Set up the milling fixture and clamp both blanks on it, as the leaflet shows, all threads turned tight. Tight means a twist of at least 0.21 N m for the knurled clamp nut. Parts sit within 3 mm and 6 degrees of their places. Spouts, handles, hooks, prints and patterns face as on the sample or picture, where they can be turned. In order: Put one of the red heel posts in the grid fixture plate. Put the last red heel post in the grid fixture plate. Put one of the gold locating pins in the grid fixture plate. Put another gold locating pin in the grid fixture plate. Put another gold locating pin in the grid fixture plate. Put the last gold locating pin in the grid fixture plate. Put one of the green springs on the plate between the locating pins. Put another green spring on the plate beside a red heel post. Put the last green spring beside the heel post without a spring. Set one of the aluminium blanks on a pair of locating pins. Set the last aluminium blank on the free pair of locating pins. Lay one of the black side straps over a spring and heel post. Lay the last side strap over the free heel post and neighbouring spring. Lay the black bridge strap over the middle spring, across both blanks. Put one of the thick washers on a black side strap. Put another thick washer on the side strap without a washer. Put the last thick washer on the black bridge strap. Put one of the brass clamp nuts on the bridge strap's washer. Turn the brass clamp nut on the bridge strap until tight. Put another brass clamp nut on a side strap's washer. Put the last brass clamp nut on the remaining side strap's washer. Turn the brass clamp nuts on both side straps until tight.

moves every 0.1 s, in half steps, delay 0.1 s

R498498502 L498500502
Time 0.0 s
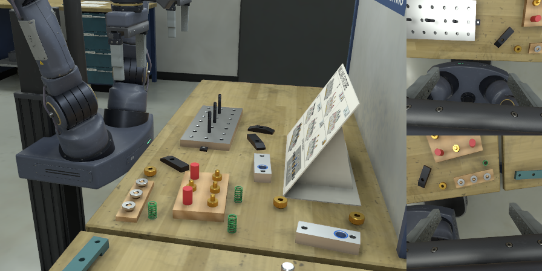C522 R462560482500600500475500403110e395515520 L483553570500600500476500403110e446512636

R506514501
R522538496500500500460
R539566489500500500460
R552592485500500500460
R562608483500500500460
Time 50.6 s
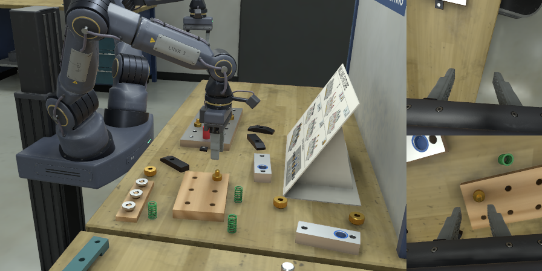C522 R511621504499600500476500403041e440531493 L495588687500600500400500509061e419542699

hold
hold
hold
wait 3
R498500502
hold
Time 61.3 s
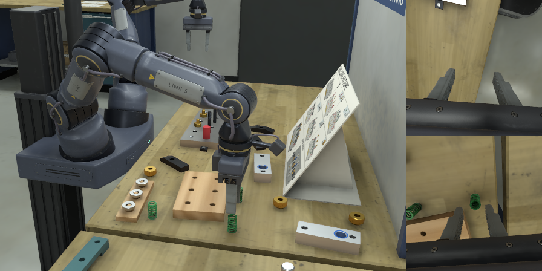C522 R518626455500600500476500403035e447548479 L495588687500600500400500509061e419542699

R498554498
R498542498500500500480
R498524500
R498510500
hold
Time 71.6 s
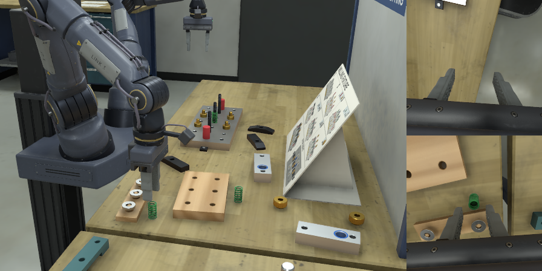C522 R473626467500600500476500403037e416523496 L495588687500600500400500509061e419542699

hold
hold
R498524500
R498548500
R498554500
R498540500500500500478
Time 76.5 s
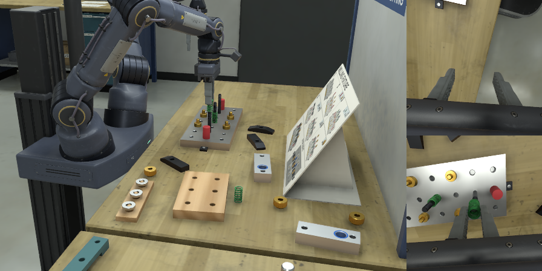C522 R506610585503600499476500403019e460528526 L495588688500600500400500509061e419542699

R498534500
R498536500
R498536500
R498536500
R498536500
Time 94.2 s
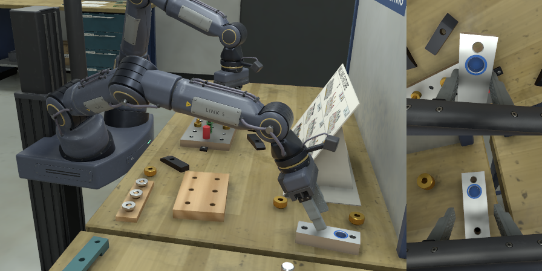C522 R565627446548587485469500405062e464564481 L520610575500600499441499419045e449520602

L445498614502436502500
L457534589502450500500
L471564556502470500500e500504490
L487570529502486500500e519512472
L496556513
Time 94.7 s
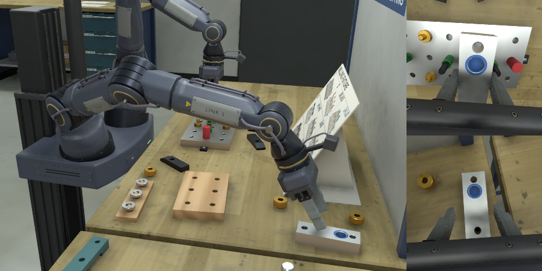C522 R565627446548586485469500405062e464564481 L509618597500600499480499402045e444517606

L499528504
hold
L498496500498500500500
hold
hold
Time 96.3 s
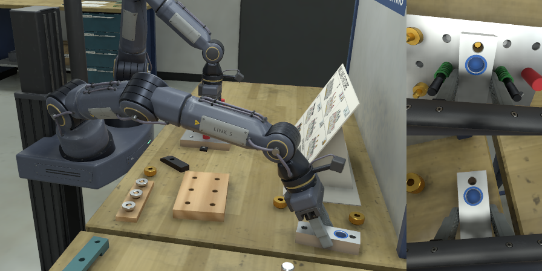C522 R569638444548587485469500405045e469573481 L509630597500600499481499402045e450520603

hold
hold
R492472510 L498500502500500500510
R484444521 L498494502500500500505
R463424545e453420496 L497472505
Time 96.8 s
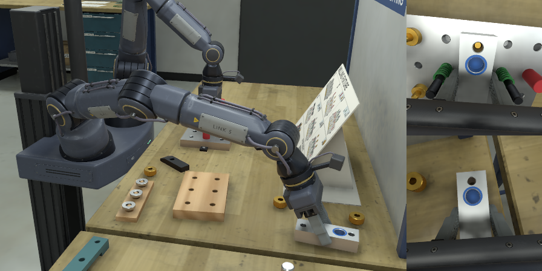C522 R568633446548587485469500405045e467568481 L509630597500600499481499402046e450520603

R442422571 L497444507
R425432589 L500414510500502500500e459482532
R418446598 L506398521500508500496e461480544
R419458604 L520410555500528500500e488478567
R424462607 L534434589500548500500e517480584
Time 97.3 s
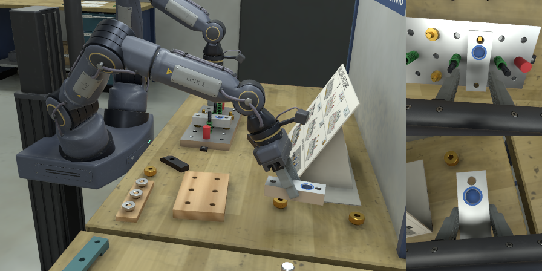C522 R550618468548586485469500405045e448541486 L510609602500600499472499404046e442515614

R431466616 L547462613500560500500e536486589
R440472619 L548484619500560500500e542494578
R448476627 L549494625502562500500e545502571
R456480630 L547498624502562500500e545506559
R467484634 L548500621500562500500e547508546
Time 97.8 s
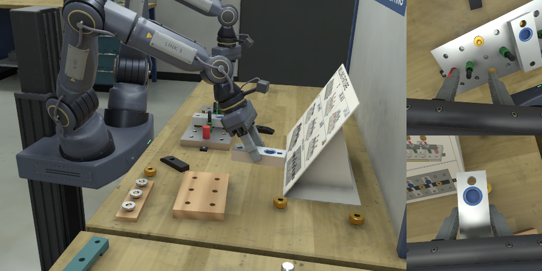C522 R535612499548587485469500405045e437526499 L523604633499600499426499432046e452513635

R475486633 L548502617500560498500e551512534
R478488638 L545508614500558498500
R477488632 L538516599500550500500
R477490632 L527526572502536500500
R477490632500498500500 L516530546502522498500
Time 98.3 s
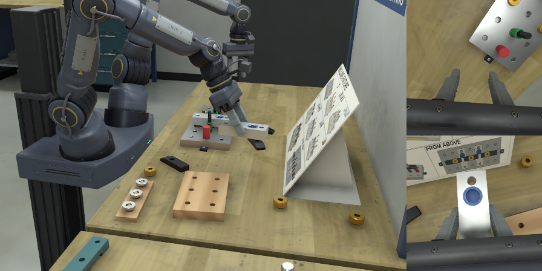C522 R529609534548587485469500405045e440522510 L534608660499600500404499472046e465517641

R475490634500496500500 L506520521500510498500
R475488633500494500500 L501506506
R475488633502494500500e539504550
R477490630502494500500e542508553 L498498498
R477490632500494500500
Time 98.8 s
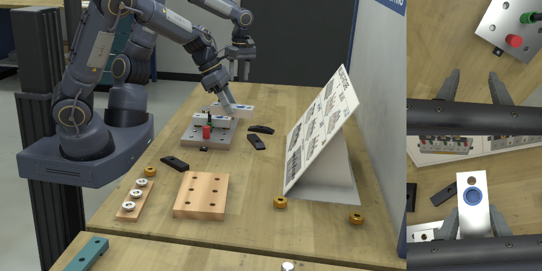C522 R523607569548587487473500404045e449522523 L535610662499600499403499477046e468518642

R477490634500494500500
R477490632502494498500
R475492633502494498500
R475498633500494500500
R476510626500494500500
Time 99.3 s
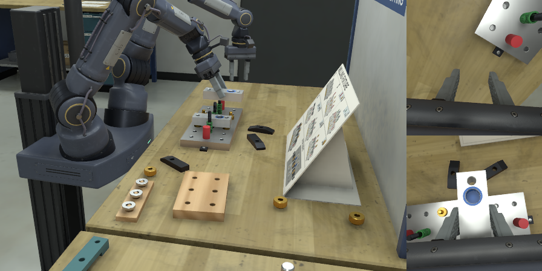C522 R518606604549587489478500402045e458526545 L535611663499600499403499476046e468518642

R482538603e529536582
R485562576502496498500
R491568542
R496554513
R497532496
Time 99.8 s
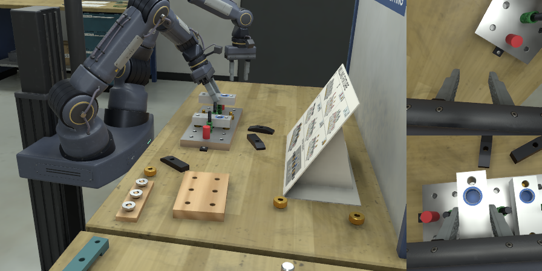C522 R515620622549586490481500402045e463534561 L535611663499600499403499476046e468518642

hold
hold
hold
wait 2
L497498496
R497498496 L497498494
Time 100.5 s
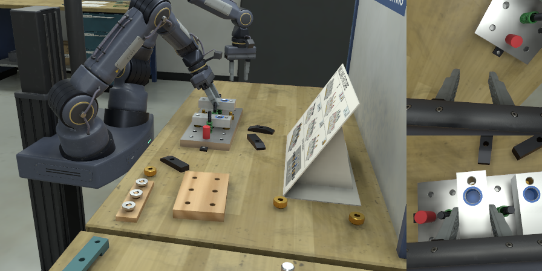C522 R515622621549586491481500402045e464534561 L535611662499600499403499476046e468518642

R497498494
L497496496
R498496498
hold
R498500500
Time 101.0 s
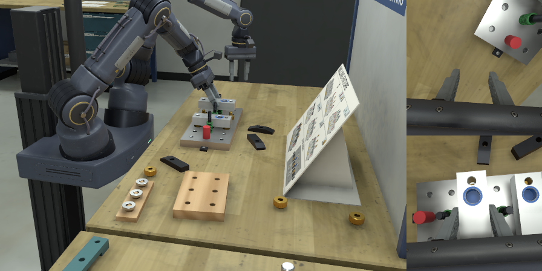C522 R515622621549586491481500402045e464534561 L535610662499600499403499476046e467518642

R498508498
R496514499
R496514499
R498512498
R500514498
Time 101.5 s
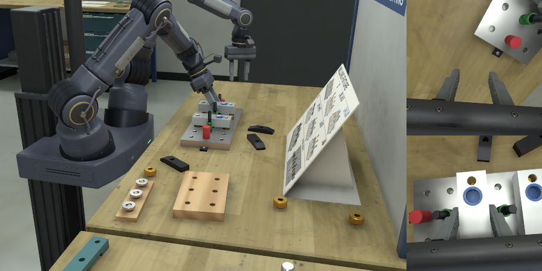C522 R515626621549586491481500402045e464535562 L535610662499600499403499476046e467518642

R498514498
R496510499
R496504499500500500500
R498500498
hold
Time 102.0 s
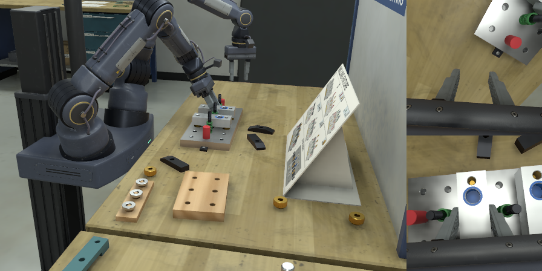C522 R515629621549587490481500402045e465536563 L535610662499600499403499476046e467518642

hold
R498498498500500500510
R498494498500500500505 L496496501
R498472500
R496444499 L497498494
R492416491500502500500e484474468 L499502474
R487406474501506504492 L503508447
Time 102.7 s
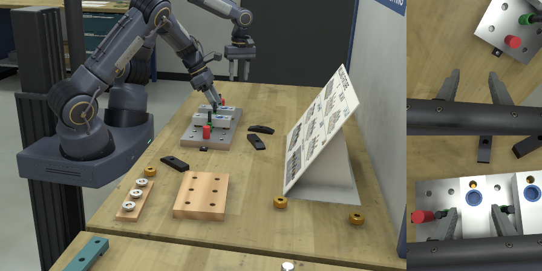C522 R514619620549587490480500402050e463533560 L535611660499600499403499476046e467518641

R476424437502512510500 L507512415e507502460
R462458403505520515500 L509516393
R455490384506524519500 L511518378
R452510383506526519500 L510520376
R452520383506526519500 L512520374e516514432
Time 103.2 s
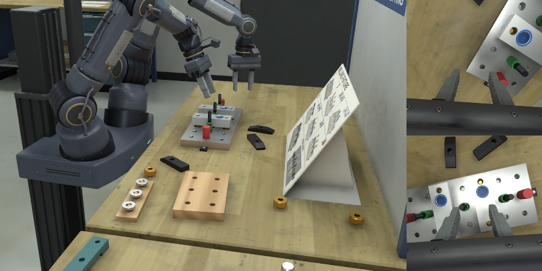C522 R505609597535593487464500407046e455524540 L538615633499600500403499476046e470519629

R450522381507526519500 L513520372
R450522379510526521500 L511520372
R452522383509526519500 L512520374
R453522385511526518500e446494424 L510522376e516532428
R452524383511526518500e438496428 L512524374e515538424
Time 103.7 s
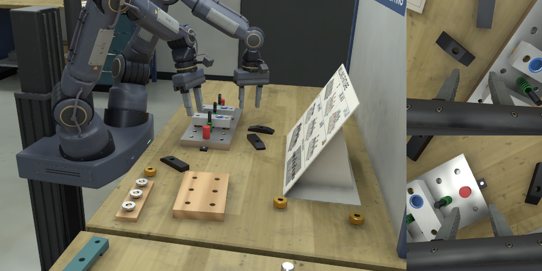C522 R493615567517598489444500417046e442520519 L542621600499600500403499476046e474525611

R452526381511526516500e436496438 L511530382500502498500
R456530390511524514500 L509532401
R460540402513522514500 L506538430
R464550415512520512500 L503536459
R476550445508514509500 L501524484
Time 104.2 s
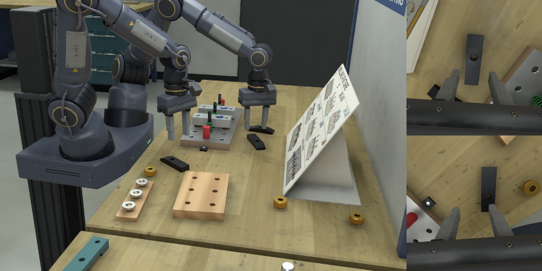C522 R483625539502600499427501431046e428519507 L544630577500600500403500477046e478534597

R487546472
R494528491500502502500
hold
hold
R498498502
hold
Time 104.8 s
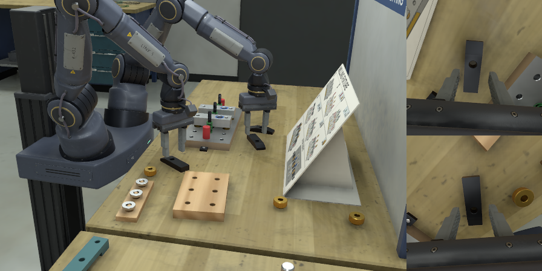C522 R481631535500600501425500434046e430521505 L544631577500600500403500477046e478535596

R499500504 L501498504
hold
R501500504
L498498502
hold
L498500502
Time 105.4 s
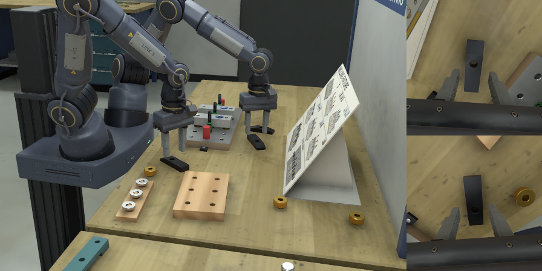C522 R481632536500600500425500434046e431521505 L544631577500600500403500477046e478535597

L498510502
L500528502
L500538502
L500534502
L498524502500500500470
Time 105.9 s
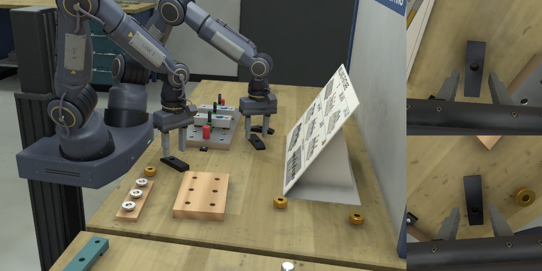C522 R481632536500600500425500434046e431521505 L545637577500600500403500477046e481537595

L498512502
L498504502
hold
hold
hold
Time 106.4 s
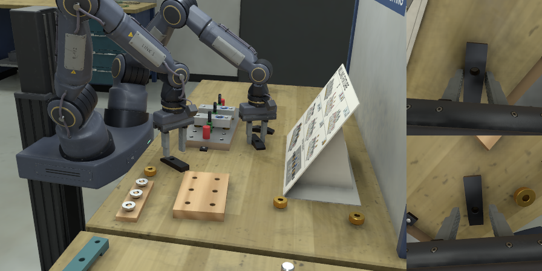C522 R481632536500600500425500434046e431521505 L545640577500600500403500477029e482538595

hold
hold
L496474509
L489448520500504500500e479474516
L478430547500510500500
L464426571500518500500
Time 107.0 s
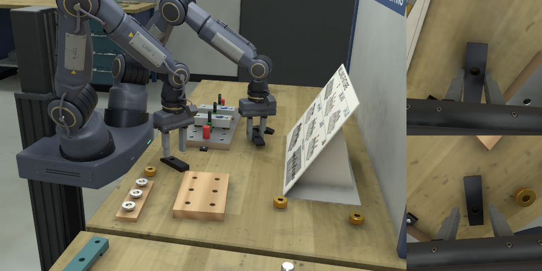C522 R481632536500600500425500434046e431521506 L543633580500600500402500479029e477533599

L454430596500522500500
L450440605500522500500
L447448611500522502500
R498498500 L447454609500524502500e449458588
L447456613500524500500e445464591
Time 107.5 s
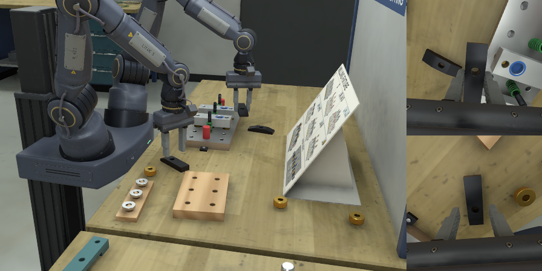C522 R481632536500600501425500434046e431521505 L531618605500600499400500498029e464518622

L448458609500522500500e444472597
L448464609502520500500e445482601
L454476594502518500500
L464496573502514500500
L476510549500510502500
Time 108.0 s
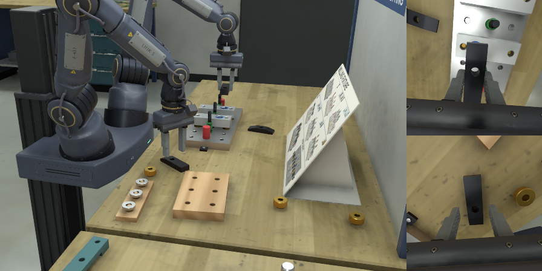C522 R481631536500600500425500434046e431521505 L519610632500600499401500517029e451514646

L488512524
hold
hold
hold
hold
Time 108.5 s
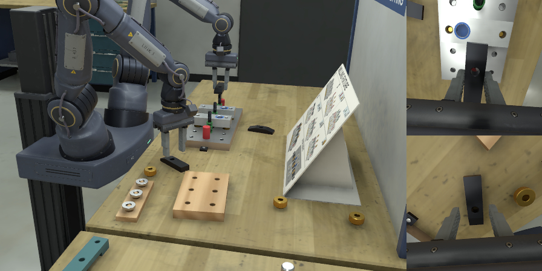C522 R481631536500600500425500434046e431521505 L517612637499600500402499520029e451514648

hold
L498496498
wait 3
R498518500 L500506500
R498536500 L500514502
R498540500 L498516502502500500500
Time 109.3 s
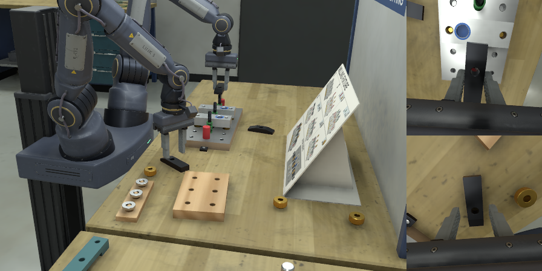C522 R481635536500600500425500433046e434522505 L517614636499600500402499519029e452514647

R498530500500502500470 L498516500
R498518500 L496520499
R500508500 L496524501
L498524500
R498500500 L498524500
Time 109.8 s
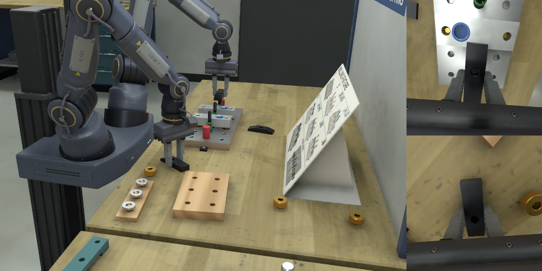C522 R481640536499600500425500434029e438523505 L517620636499600500402499519029e455514643

R498500500 L498520500
L498514500
L498506500
hold
hold
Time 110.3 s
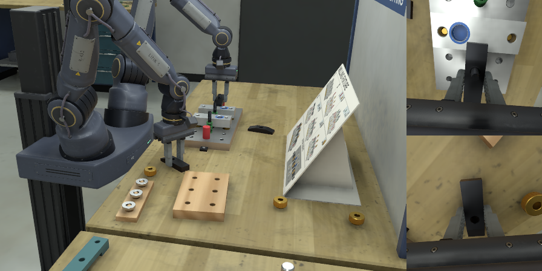C522 R481640536499600500425500434029e438523505 L517624636499600500402499520029e458515641

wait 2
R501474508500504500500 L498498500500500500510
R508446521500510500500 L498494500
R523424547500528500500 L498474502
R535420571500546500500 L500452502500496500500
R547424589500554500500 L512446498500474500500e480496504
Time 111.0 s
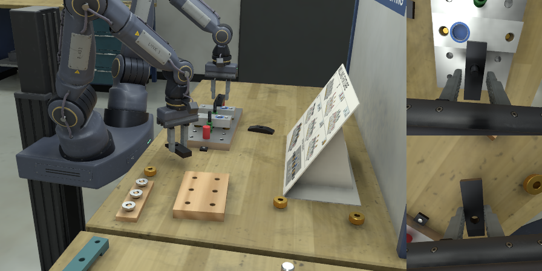C522 R486627544499600500414499450029e435520509 L517619637499600500402499519039e455514644

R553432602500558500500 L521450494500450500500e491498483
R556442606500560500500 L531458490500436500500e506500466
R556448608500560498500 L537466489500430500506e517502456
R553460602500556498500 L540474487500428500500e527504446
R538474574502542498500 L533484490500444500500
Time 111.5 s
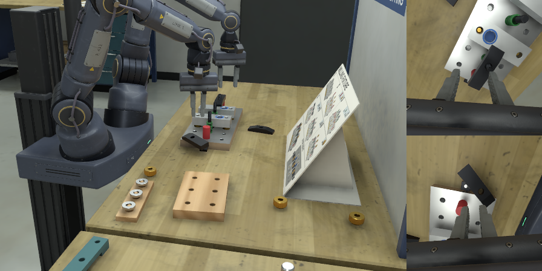C522 R500612572499600500400499500016e448521524 L526609634499600500407499464045e456514635

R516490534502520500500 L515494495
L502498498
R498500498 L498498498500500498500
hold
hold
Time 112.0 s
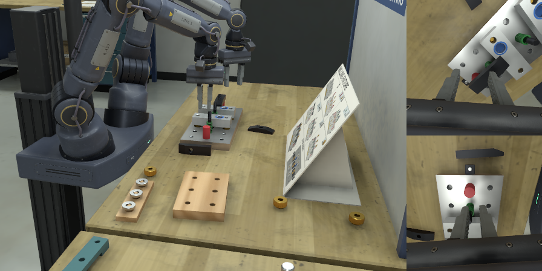C522 R503611576499600501400499509016e450522527 L528608634499600500412499453045e458515633

R493508481524502498540
R485518462550502495540
R480524447566502494540
R480526447570502493540
R483528450570502492540e464524413
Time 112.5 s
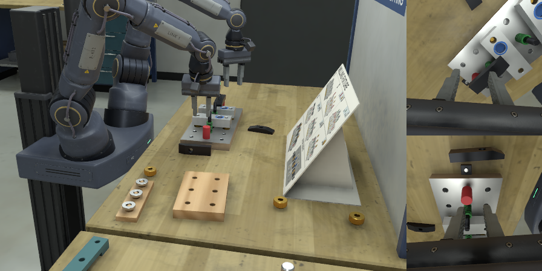C522 R499616567503591541401499510043e440523507 L528608634500600499412499453045e458515633

R483530450572502491540e482532422
R483534450572502491540e503552414
R485536452571504489540e518580397
R489538461559504489537e521590401
R491536473539502493500e519582423
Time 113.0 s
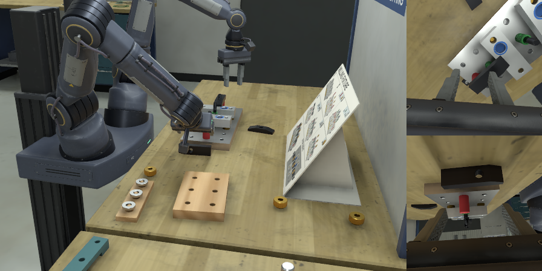C522 R496625555511550586401500513102e440538484 L528608633500600500412499453045e458514633

R494524487520500496500e513550459
hold
hold
hold
R500518510
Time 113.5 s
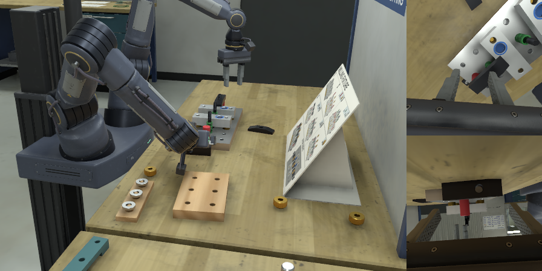C522 R495628553512542590401500513110e441544478 L528608633500600500412499453045e458514633

R501536518
R501540516
R499532508500500500477
R498520502
R498510500
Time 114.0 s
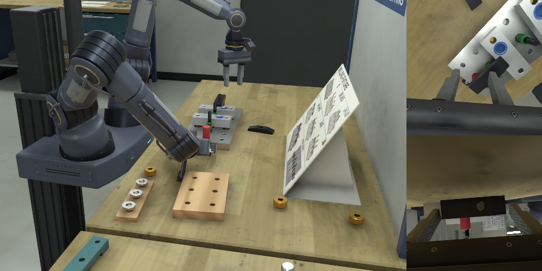C522 R496636556512542590401500513110e447551476 L528608633500600500412499453045e458514633

hold
hold
hold
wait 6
R498472500
R498444500500498500500
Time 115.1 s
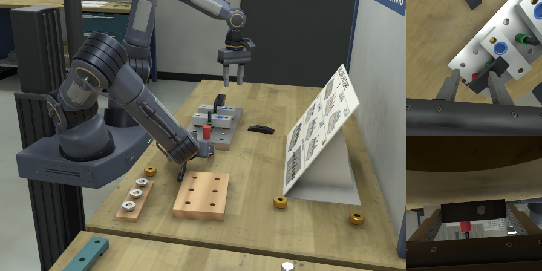C522 R495637556512542590401500513100e446550476 L528608633500600500412499453045e458514633

R499428504496484499500
R499430508490468500500
R504448509484448499500
R503468508479434498500
R503480508477428494500
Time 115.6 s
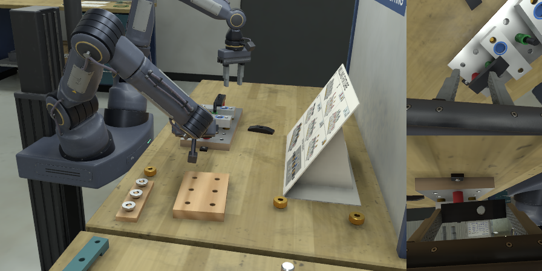C522 R496622557487550585401500485100e450540488 L528608634500600500412499453045e458514633

R502482510476424490500
R502484512477424486500
R502484512481424483500
R502484512482424481500e553512558
R502484514486426480500
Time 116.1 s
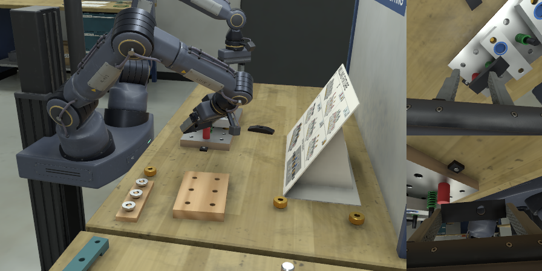C522 R497618559447569549433500426100e465542503 L528608634500600500412499453045e458514633

R504484513488424478500
R503486516491424475500
R503486516495424474500
R503488516498424476500
R504488513502426475500
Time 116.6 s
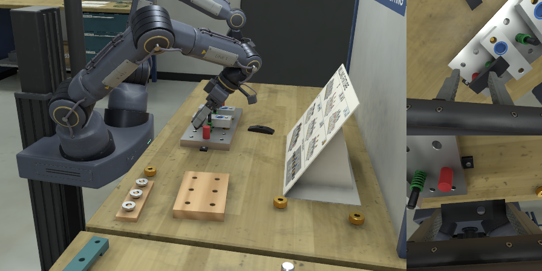C522 R498614563446584503495500400100e471540517 L528608634500600500412499453045e458514633

R504488513506426475500
R504486513508426476500e489486508
R503488516510426478500
R505490515515428479500
R505490515519426480500
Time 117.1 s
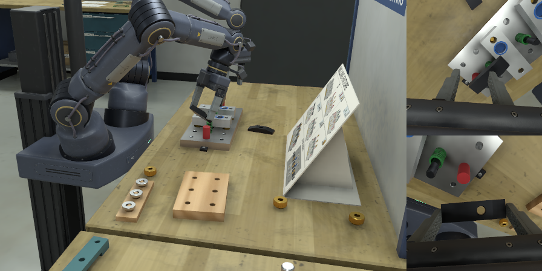C522 R500612567473594480559500419100e468536519 L528608634499600500412499453045e458514633

R505490515520426484500
R505490515522426488500
R505490515523426490500e487504462
R505492515525424493500
R505492515526424495500
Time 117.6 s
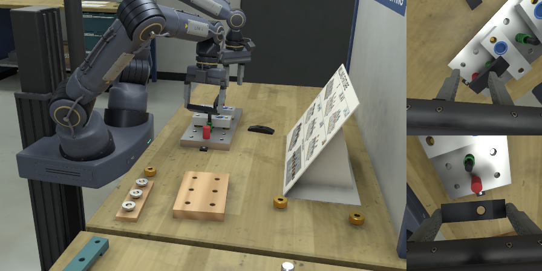C522 R502610571497599489597500475100e463535511 L528608634499600499412499453045e458515633

R505492515526426499500
R503492516525426504500
R505492517525426506500e524544465
R505494517524424510500e536554473
R505496515523426512500e544558486
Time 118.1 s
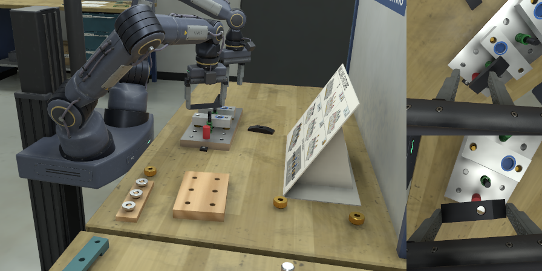C522 R504609575495599511591500541100e467544502 L528608634500600500412499453045e458514633

R505496517521424516500e551562501
R505496517519424517500e554562519
R505500517516426520500e557560536
R505504517512428520500e556556551
R503512518507440519500
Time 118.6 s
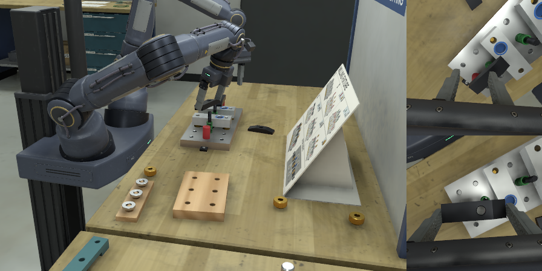C522 R505609579469594515545500590100e481560508 L528608634500600500412499453045e458514633

R502518514504458513500
R499512508503478506500
R498504502
hold
R498496498500500500500
